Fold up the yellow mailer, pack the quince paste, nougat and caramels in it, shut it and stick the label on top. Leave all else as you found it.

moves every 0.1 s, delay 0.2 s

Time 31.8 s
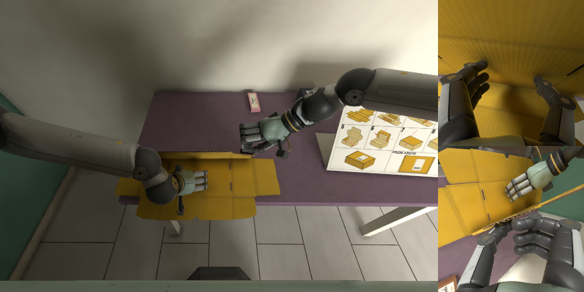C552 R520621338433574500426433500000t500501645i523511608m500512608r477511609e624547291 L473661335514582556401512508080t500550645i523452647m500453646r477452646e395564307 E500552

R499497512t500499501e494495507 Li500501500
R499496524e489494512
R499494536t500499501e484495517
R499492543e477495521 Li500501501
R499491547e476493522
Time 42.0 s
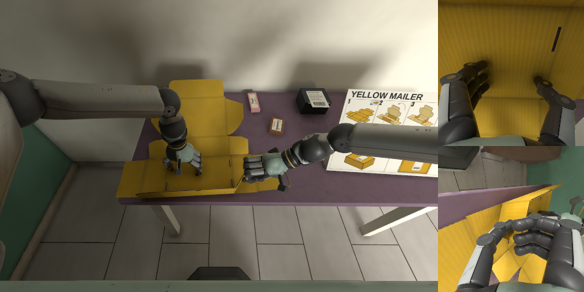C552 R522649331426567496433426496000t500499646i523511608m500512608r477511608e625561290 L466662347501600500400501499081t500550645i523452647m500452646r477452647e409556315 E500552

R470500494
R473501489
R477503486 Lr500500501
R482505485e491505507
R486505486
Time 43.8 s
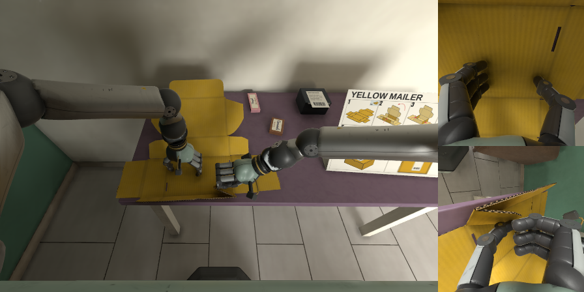C552 R501651325426567496433425496000t500500645i523511608m500512608r477511608e615566299 L467663347500600500400500499081t500550645i523452646m500452646r477452647e409556315 E500552

R525471514502500500500 Li500503501r500501500
R531470520504499500500
R532480529510499500500
R532491538515500501500e512492488 Lr500499500
R530498541517500501500e508497491
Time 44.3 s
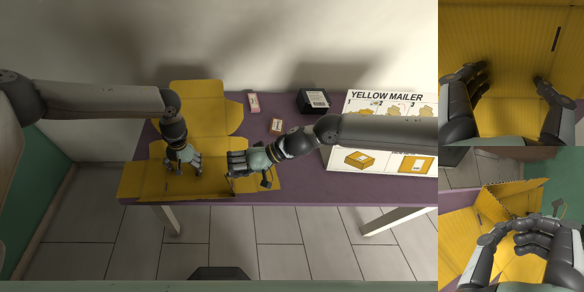C552 R514638333425567499434426492000t500500645i523511608m500512608r477511608e624558291 L467663347501600500400501499080t500550645i523452646m500452646r477453646e409557315 E500552

R530500542519500501500e507500492
R529502542519500501500
R528504543518500501500
R521509544514500501500 Lt500499501
R514517544510501501500
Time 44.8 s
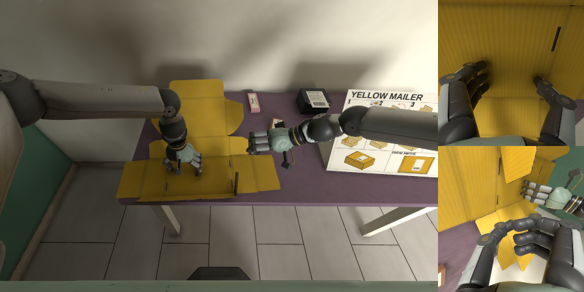C552 R531637357424562521435431467000t500500645i523511608m500512608r477511608e628558287 L466663347501600500400501499080t500550645i523452646m500452646r477452646e409556315 E500552

R505529538506501501500
R499540527
R492540517e475523520
R486533509
R481519502
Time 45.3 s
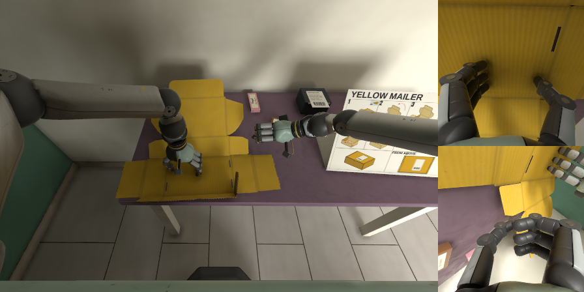C552 R536652376423557529436435459000t500500645i523511608m500512608r477511608e617569296 L466663346500600500400500499080t500550645i523452646m500452646r477452646e409556315 E500552

R478505498
R479496494 Li500504501
R484491490500500499500
R490484485t500501500
R492478481
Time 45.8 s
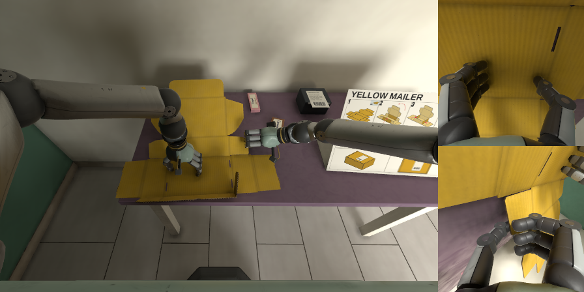C552 R526658376424558529436435459000t500499645i523511608m500512608r477511608e613572299 L467663346500600500400500499080t500550645i523452647m500452646r477452646e409556315 E500552

R488478481 Lt500498500
R482479483
R475484487t500503498e497494504 Li500503501
R470488491t500505497e491497509
R468494495e486499513
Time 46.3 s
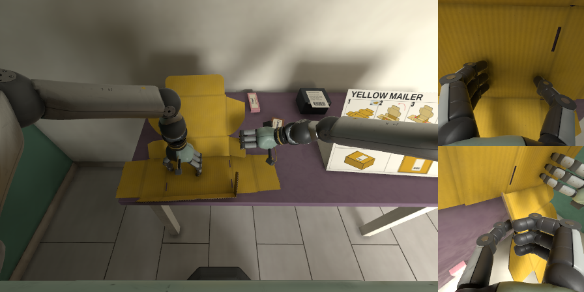C552 R521648368424558529435436459000t500497647i523511608m500512608r477511608e618567296 L466663347501600500400501499081t500550645i523452647m500452646r477452646e409556315 E500552

R469500499t500504498
R471506504
R475510506 Lt500498501
R480511507
R485511507
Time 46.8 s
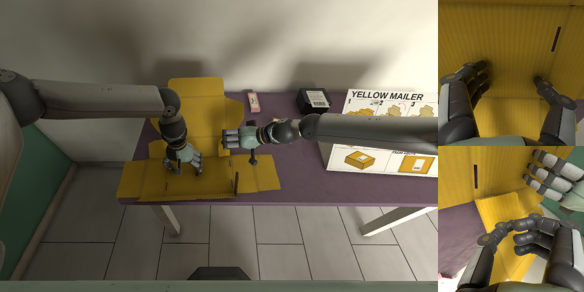C552 R504647367424558529436436459000t500502644i523511608m500512608r477511608e609568304 L467662347501600500400501499080t500550645i523452647m500452646r477452646e409556315 E500552

R491507504t500499501 Lt500498501i500504501
hold
Rt500498501
Rt500498501
R501498500 L499508496
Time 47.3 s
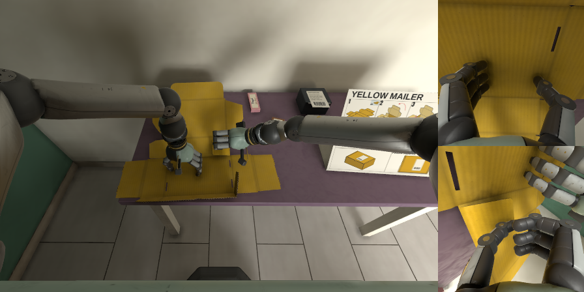C552 R498651369424558529436436459000t500502644i523511608m500512608r477511608e604571306 L467662347501600500400501499080t500550645i523452647m500452646r477452646e409556315 E500552

R506492499t500498501 L502502493
R512485496t500498501 L506497487
R518477493t500498501 L514496480500499499500
R522473490499500499500t500498501 L520496474501497500500i500499500
R520475486497501495500t500499500e515476492 L523499472501497500500t500501499i500497499
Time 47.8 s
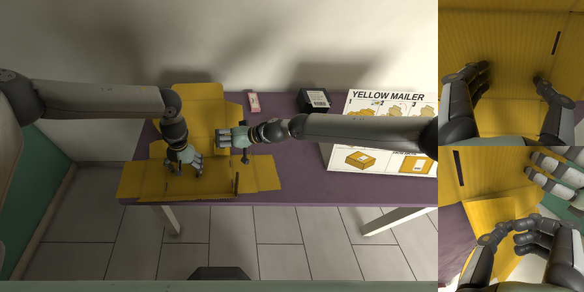C553 R502646368424558529435436459000t500500645i523511608m500512608r477511608e611567302 L469662342501600499400501499079t500548646i523455647m500452646r477452646e410556314 E500552

R515480482495502491500e510473495 L523500473500498500500
R509486481494503489500e502476501 L515500474500498500500
R504492480494503488500t500501500 L507500476t500501500
R502494481494502488500 L503500478
R501495481494502488500 L502500478e500500500
